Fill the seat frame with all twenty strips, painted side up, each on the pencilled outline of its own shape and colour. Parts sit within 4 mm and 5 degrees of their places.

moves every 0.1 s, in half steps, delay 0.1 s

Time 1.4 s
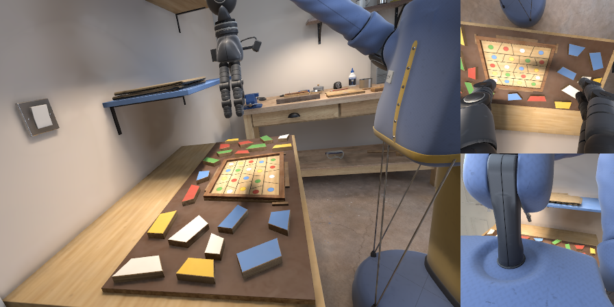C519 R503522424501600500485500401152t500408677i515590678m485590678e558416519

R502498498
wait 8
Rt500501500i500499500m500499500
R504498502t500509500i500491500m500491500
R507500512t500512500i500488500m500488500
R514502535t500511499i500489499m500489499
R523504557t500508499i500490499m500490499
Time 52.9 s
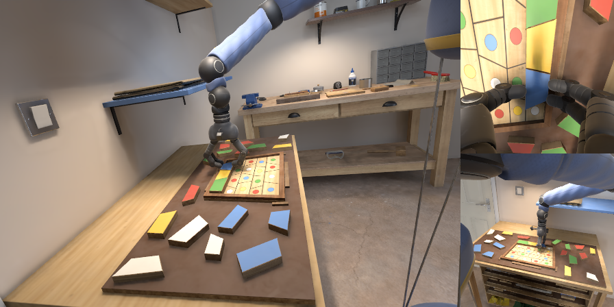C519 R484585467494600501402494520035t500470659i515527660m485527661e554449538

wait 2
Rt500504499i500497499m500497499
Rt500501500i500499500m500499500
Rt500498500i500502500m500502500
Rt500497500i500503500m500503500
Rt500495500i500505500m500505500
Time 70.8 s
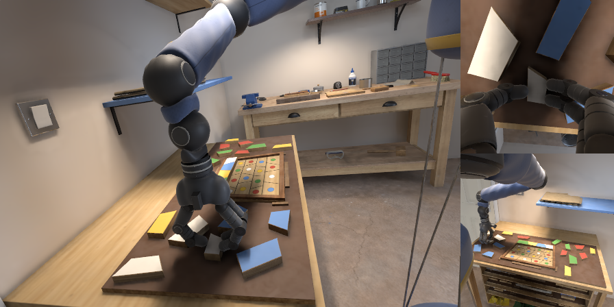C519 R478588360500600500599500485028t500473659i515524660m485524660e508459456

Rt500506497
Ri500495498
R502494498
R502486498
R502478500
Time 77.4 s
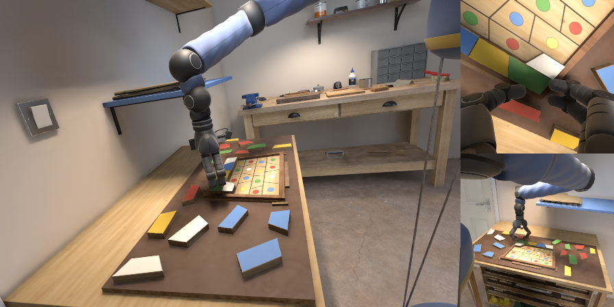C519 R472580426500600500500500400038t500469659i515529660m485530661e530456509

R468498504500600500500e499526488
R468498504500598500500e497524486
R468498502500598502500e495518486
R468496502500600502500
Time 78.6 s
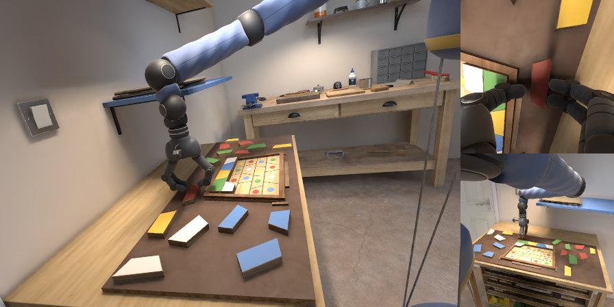C519 R456584428501600500401501511038t500469659i515529660m485530661e527464502

hold
hold
hold
hold
R500502498
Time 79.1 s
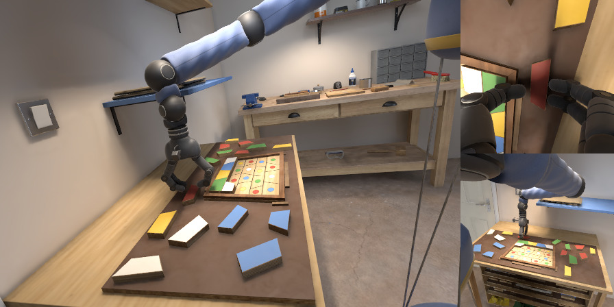C519 R456584428501600500401501511038t500469659i515529660m485530661e527464502

R496506498
R496506498
R498506498
R500510498
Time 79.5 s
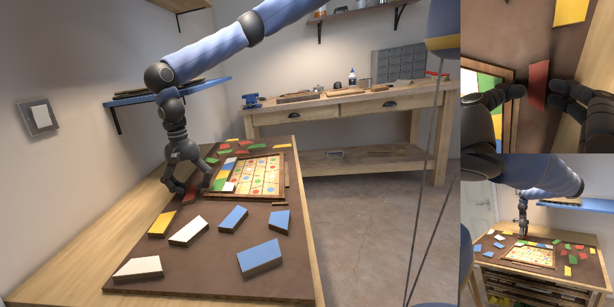C519 R455586428501600500401501511038t500469659i515529660m485530661e527465500

R502514498
hold
R502502498
hold
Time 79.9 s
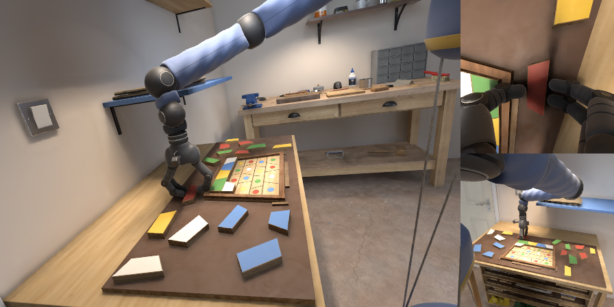C519 R454588428501600500401501511038t500469659i515529660m485530661e527466500

hold
Rt500504500i500496500m500495500
Rt500512500i500489500m500488500
Rt500502499i500498499m500498499
Rt500498500i500499500m500499500
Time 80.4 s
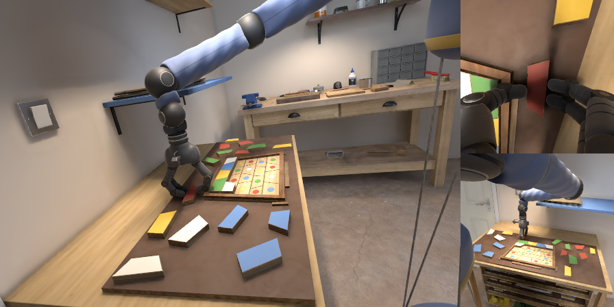C519 R454588428501600500401501511029t500474660i515525661m485524661e527466500

Rt500500498i500499499m500498498
Rt500502499i500497500m500497499
Ri500497499m500496499
Rt500503499i500497499
hold
R504496498
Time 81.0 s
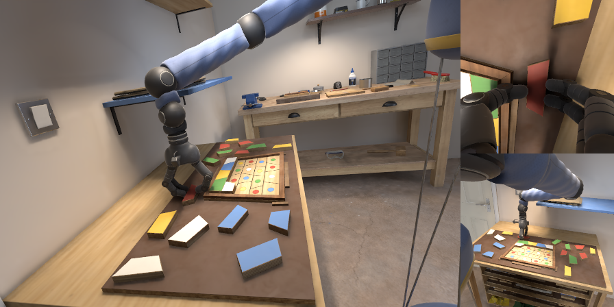C519 R454588428501600500401501511028t500473659i515523660m485523660e527467500

R504494498t500504498m500497499
R502488498t500505498i500497499m500496499
R502478498
R502466498t500506498i500495499m500495499
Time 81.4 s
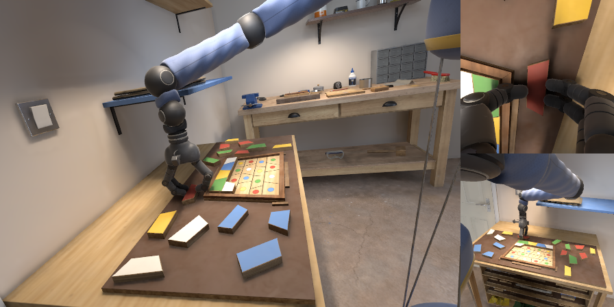C519 R455586428500600500401500511028t500473659i515523660m485523660e527466500

R504458498500496500500e498478506
R510458501500484500500t500507497i500494498m500494497e494462508
R516464505500470500500e493452512
R523476509500448500500e499460516
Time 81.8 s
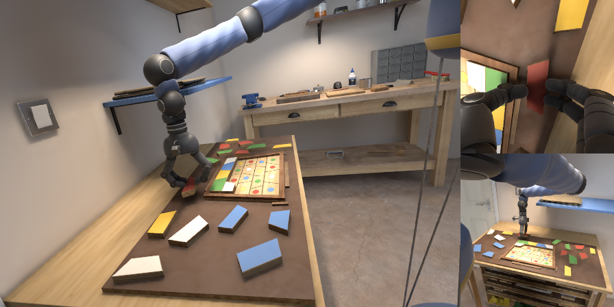C519 R456579428500600500400500499028t500473659i515523660m485523661e526458503

R531486512500428500500e505474518
R537494512500416500500e509482521
R539496514502410500500e511482523
R541496515500408500500e511482523
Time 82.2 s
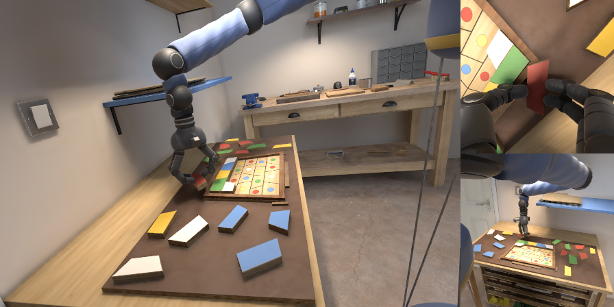C519 R463577431499600500418500443027t500473659i515523660m485523660e529452509

R543496515500406498500e513482523
R541496517500406498500e513480523
R541498515500406500500e513478523
R541498517502406500500
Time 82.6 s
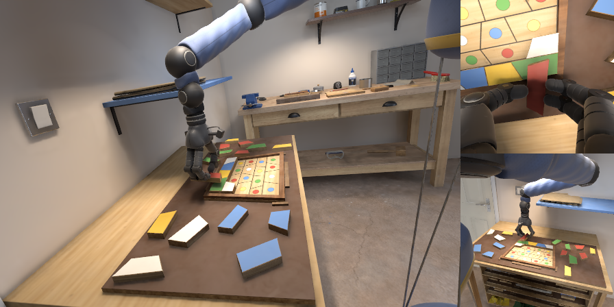C519 R472578435499600500474500403027t500473659i515523660m485523660e532447514

R539494514500406500500
R541496513500406498500
R541498515500408498500
R539498514500408500500
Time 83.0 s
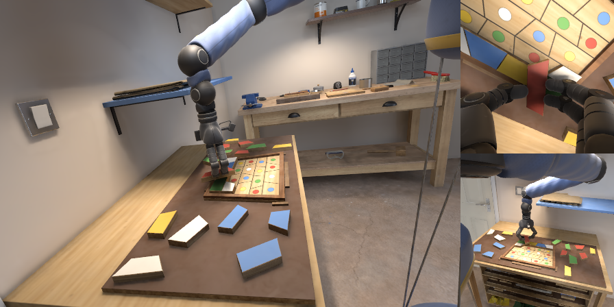C519 R480577439500600500542500409028t500473659i515523660m485523660e535443519

R539498514500410500500
R537496514502418500500
R533498510502426500500
R528498508500438498500
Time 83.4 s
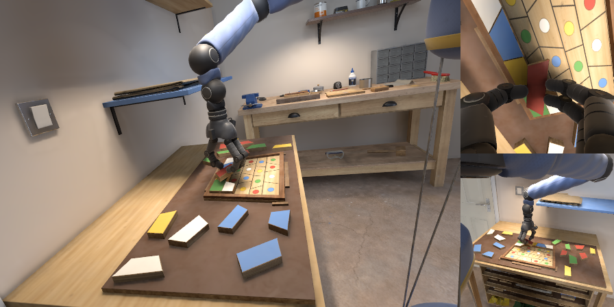C519 R487578442499600500587501451028t500473659i515523660m485523660e538441524

R522500507500452498500
R516502505500466500500
R512502503500476500500
R508502500500486500500
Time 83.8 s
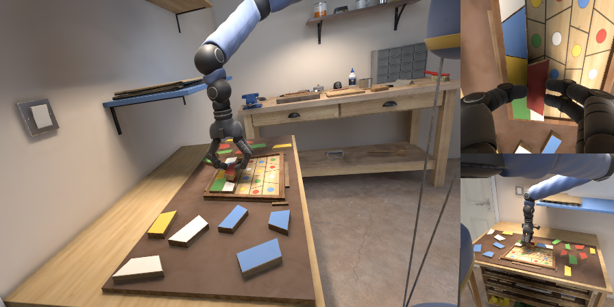C519 R491579443500600500597500478028t500473659i515523660m485523660e540440525

R506500498500494500500
hold
hold
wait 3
R502500502
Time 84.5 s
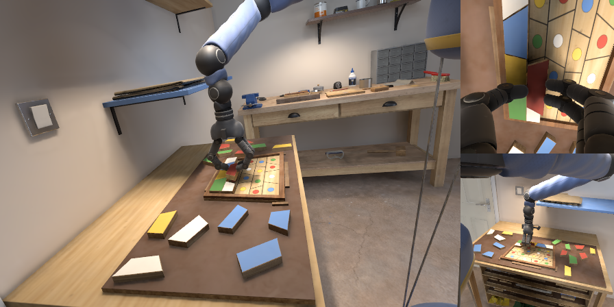C519 R491579443500600500598500480028t500473659i515523660m485523660e540441525

R500506504500498500500
R502510502e498502498
R502510498
R498508496
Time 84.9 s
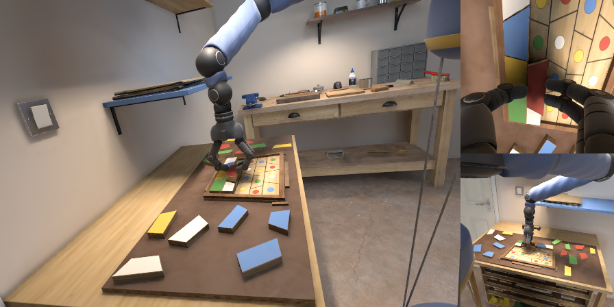C519 R491581444500600499598499481028t500473659i515523660m485523660e539441525

R496508496
R498508498
R500508498
R500508498
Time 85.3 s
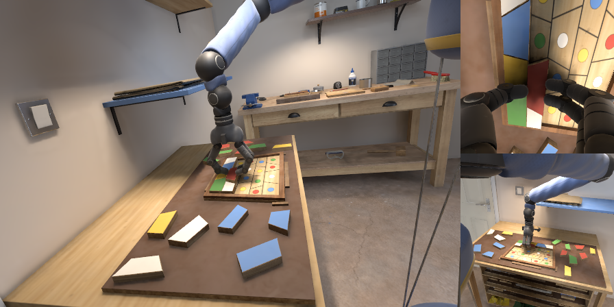C519 R490584444500600499598499481028t500473659i515523660m485523660e539442524

R502506498
hold
hold
R502498498
